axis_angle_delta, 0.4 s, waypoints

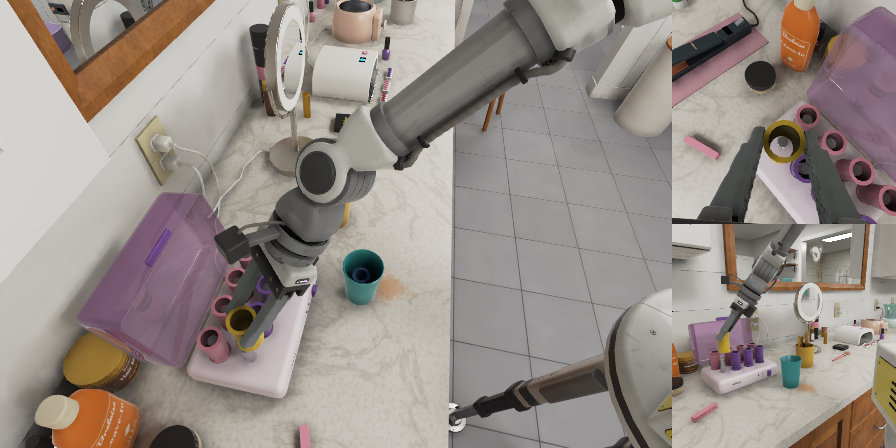R 439 502 1039, 1 58 -81, 100 -2 0, 39. Camera 223 501 1484, 51 -34 -79, -54 -84 1

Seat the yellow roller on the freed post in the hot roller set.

position: 0.0 1.3 -0.5; rotation: 0.00 0.00 1.00 1.5; gripper: 0.0
